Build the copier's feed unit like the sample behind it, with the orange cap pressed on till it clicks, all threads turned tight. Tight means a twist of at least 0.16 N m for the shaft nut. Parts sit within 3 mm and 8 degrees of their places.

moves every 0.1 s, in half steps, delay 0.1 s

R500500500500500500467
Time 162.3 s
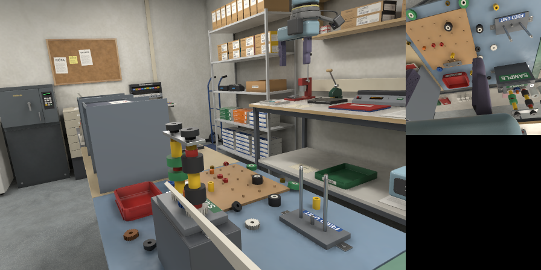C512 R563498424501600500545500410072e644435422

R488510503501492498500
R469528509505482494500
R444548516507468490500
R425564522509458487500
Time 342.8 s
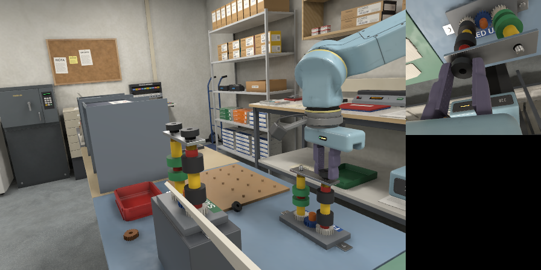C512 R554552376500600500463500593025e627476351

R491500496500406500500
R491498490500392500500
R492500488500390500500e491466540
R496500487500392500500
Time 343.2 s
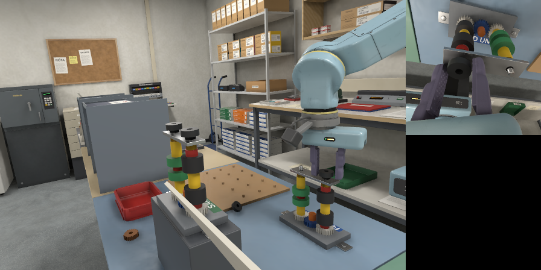C512 R553553376500600500416500554032e625468359

R498500486500390500500
R500498485500392500500
R502498487500392500500
R507498488500390500500
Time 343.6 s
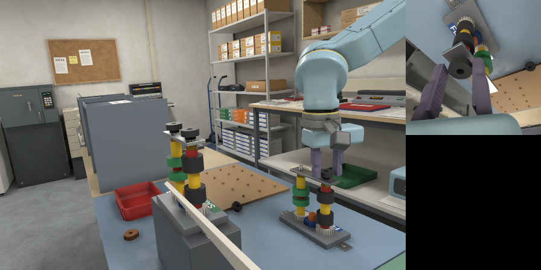C512 R552553373500600500403500476032e623462368

R510500491500392500500
R510500491501392502500
R510500493501390502500
R513498496502390499500
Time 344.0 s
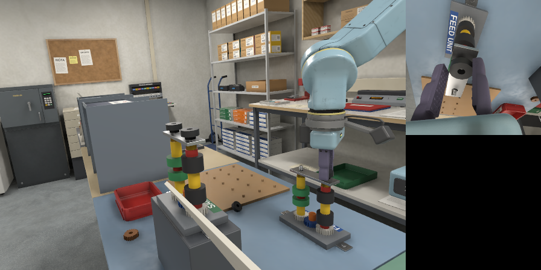C512 R554553370500600500451500413032e622456378

R515500500502392499500e497484532
R513500502500392500500
R514500504500392500500
R510498507501392502500
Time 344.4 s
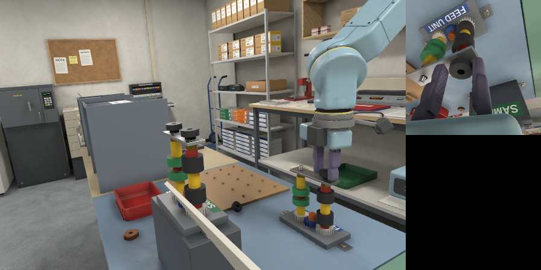C512 R557553370500600500531500405032e620453386

R511500509501390502500
R507500510500392500500
R506500513502390499500
R504500513500390500500
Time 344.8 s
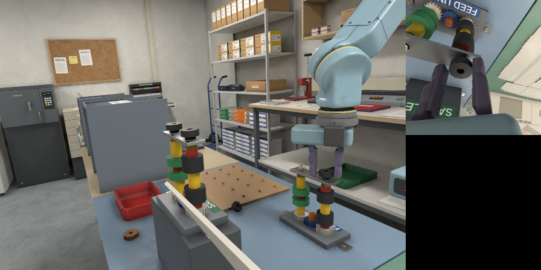C512 R559553372500600500591500458032e619450394

R500500515500392500500
R496500514501390502500e488498531
R495500512501394502500e489500528
R494498508500414500500
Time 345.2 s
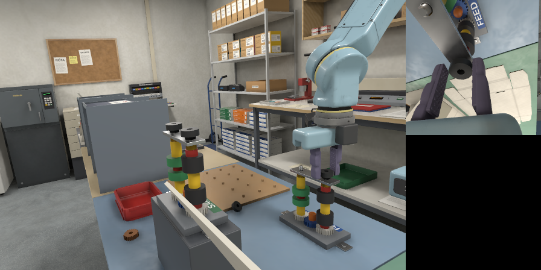C512 R559553375500600500593500538032e616449402

R493500504500440500487
R496500499500478500500
R499500496500516500500
R502500493500560500500
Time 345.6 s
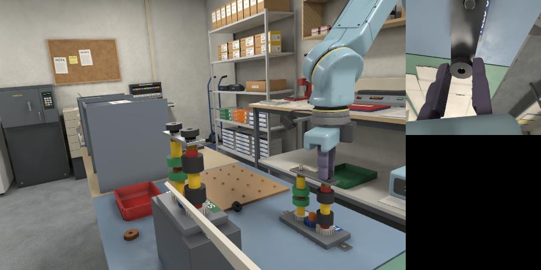C512 R558553376500600500567500574026e614450406

R504500491499592498500
R503500489498610499500
R501500487500612500490
R499500488500610500500
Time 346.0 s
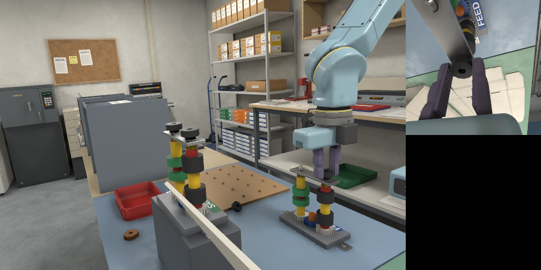C512 R559553374500600500599500514025e617450399

R497500488500610500500
R493500490500612500500e512508457
R491500492498610501500e512510457
R490502495498612501500
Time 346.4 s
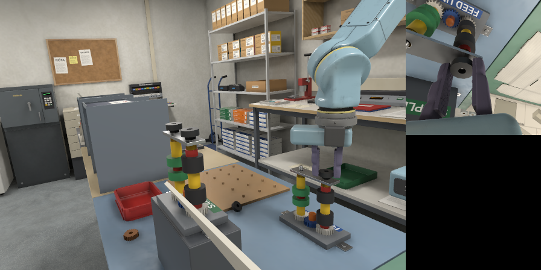C512 R558553372500600500584500446025e619451393

R488502495498610499500
R489502499498610499500
R488502501499610498500
R488502503498610499500
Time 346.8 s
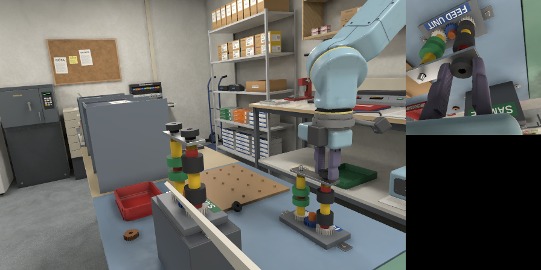C512 R556553370500600500507500400025e621454382

R489502505498610501500
R490502509500610500500e508520456
R493502510498612501500e508524454
R495502512498610501500
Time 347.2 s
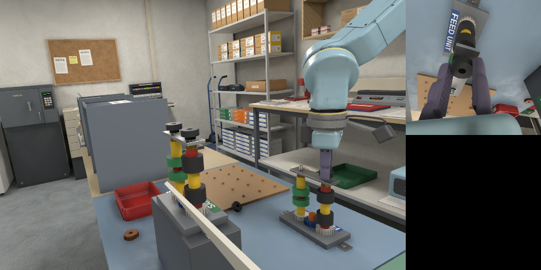C512 R554552371500600500440500420025e622457376

R496502514500610500500
R498502515500612500500
R502502514500610500500
R504504513500610500500
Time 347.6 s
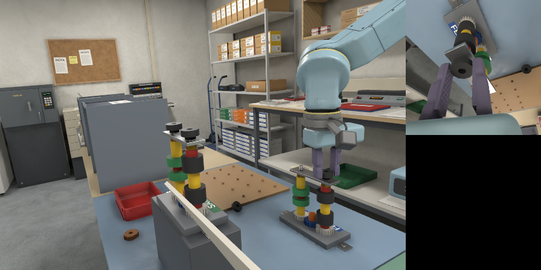C512 R552552373500600500400500500025e624464364

R506504513500610500500
R508504512500610500500e513542451
R509504510500608500500e512546449
R509504508500588500500
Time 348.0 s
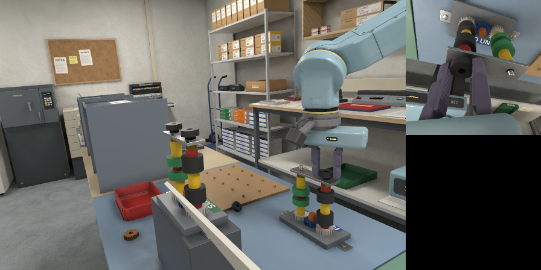C512 R553552376500600500432500573025e626473354

R507504504500564500500
R505504503500534500500
hold
R501504502500502500500
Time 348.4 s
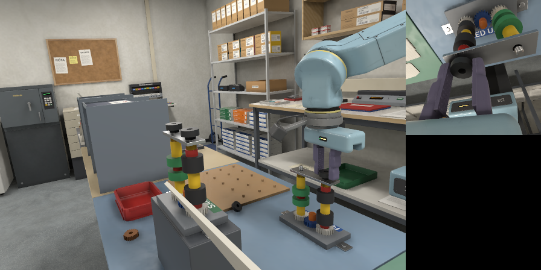C512 R554552376500600500464500593025e627476351

hold
R501504502500498500510
R499504502500488500507
R497502503500472500500
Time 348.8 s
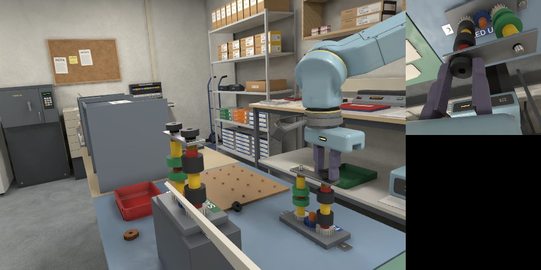C512 R554553376500600500464500593033e627476351

R494500500500438500500
R490500495500404500500
R491498490500390500500
R492498488500388500500
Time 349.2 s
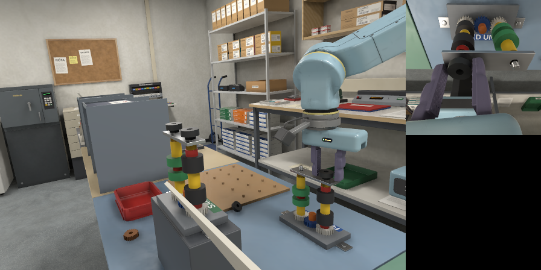C512 R553553376500600501421500562032e625469359

R494498487500390500500
R498500486500390500500
R502498485500388500500
R504498484500388500500e494476537
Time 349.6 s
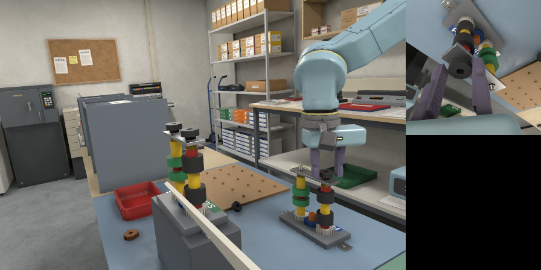C512 R552553374500600500400500494032e623463367

R507500488500390500500
R509500489500390500500
R510498493500388500500
R513500494500388500500
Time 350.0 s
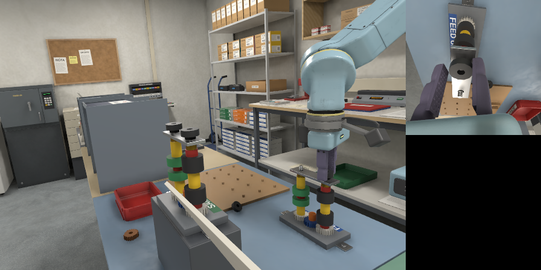C512 R553553371500600500438500421032e622457375

R513500496500388500500
R515500500501388502500
R513500502501390502500
R512500505502394499500
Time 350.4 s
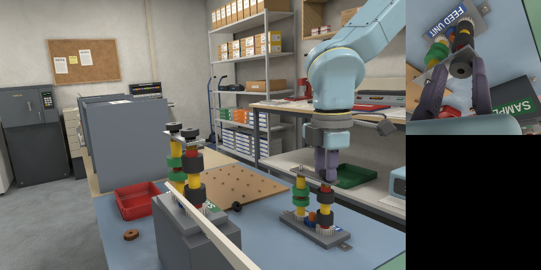C512 R556553370500600500518500402032e620453385

R509500508502412499500
R504500507500438500487
R501498504500478500500
R496500501500518500500e505502488
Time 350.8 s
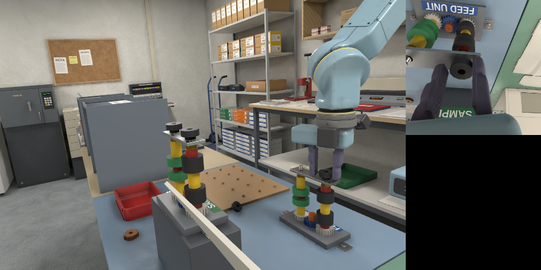C512 R558553371500600500575500434026e619451392

R493500498500562500500
R491500496500598500500
R489500497500614500500
R487500499500616500492
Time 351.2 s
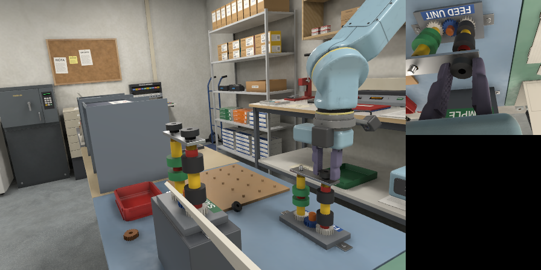C512 R557553371500600500543500410025e620452387

R488500503500616500500
R489500505498616501500
R490500509498614501500e509522454
R493502510500612500500e509524452
